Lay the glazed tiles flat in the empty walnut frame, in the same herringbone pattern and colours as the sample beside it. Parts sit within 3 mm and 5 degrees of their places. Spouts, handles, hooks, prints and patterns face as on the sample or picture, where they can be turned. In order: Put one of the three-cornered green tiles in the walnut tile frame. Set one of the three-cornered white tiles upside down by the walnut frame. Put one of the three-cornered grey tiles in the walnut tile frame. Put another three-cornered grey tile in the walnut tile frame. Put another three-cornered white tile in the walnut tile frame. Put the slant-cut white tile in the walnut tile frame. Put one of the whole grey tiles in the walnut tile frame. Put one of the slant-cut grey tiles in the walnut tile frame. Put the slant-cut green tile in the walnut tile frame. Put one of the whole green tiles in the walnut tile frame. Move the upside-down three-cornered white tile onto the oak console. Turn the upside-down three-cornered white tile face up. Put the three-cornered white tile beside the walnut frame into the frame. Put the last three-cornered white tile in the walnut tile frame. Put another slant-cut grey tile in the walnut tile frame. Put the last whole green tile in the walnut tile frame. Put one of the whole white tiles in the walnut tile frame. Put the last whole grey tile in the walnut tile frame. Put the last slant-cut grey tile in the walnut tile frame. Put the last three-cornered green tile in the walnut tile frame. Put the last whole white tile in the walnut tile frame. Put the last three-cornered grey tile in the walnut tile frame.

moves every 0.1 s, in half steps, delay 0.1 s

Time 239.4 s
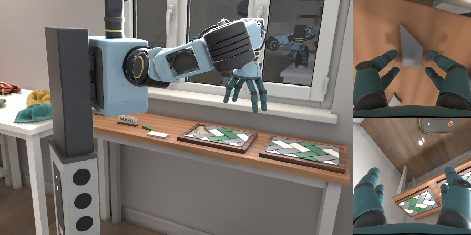C517 R556559492500600500447500585112t519434631i519566631m481566631r481434631e529511421 L408619681500600500526500597053t519535631i519466631m481466631r481534631e375535618

L499524498
L498518497
hold
hold
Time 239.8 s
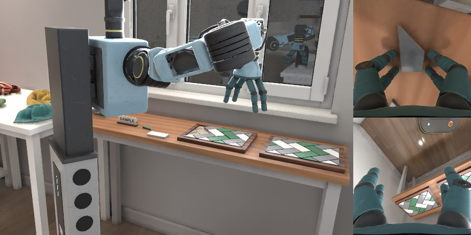C517 R556559492500600500447500585112t519434631i519566631m481566631r481434631e529511421 L407623681500600500526500597053t519535631i519465631m481466631r481535631e376535620

hold
hold
Lt500489500i500510500m500510500r500490500
Lt500496500i500505500m500505500r500495500
Lt500497500
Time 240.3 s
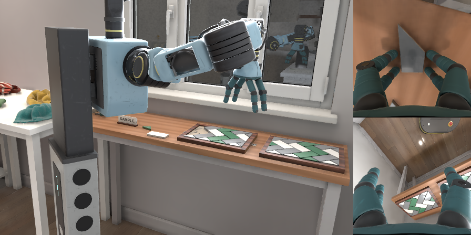C517 R556559492500600500447500585112t519434631i519566631m481566631r481434631e529511421 L407623681500600500526500597042t519529631i519470631m481470631r481530631e376535620

Lr500495500
hold
Li500501500m500501500r500499500
Lt500496499i500507499m500507499r500495499
